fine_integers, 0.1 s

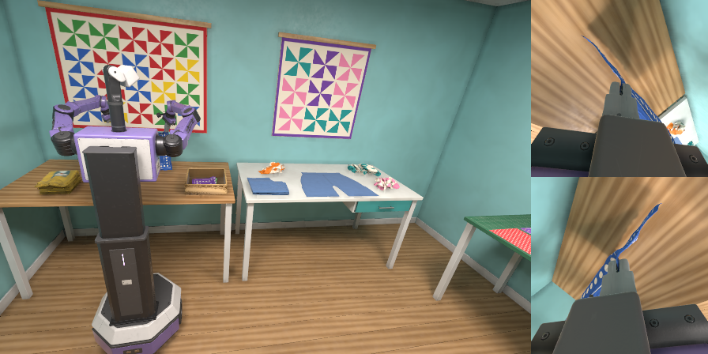R 696 -144 377, 31 28 -91, -67 -61 -42, 2. L 710 191 379, 28 -30 -91, 62 -67 42, 2. Base. Camera -1328 -384 881, 89 -25 -39, -23 -97 9
69639,-14374,37722,-25051,11051,-2438,189,70998,19090,37866,25469,9941,2213,193,0,0,0

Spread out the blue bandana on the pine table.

69626,-14393,37781,-25074,11032,-2458,48,71037,19070,37924,25468,9945,2242,567,-1,0,-1
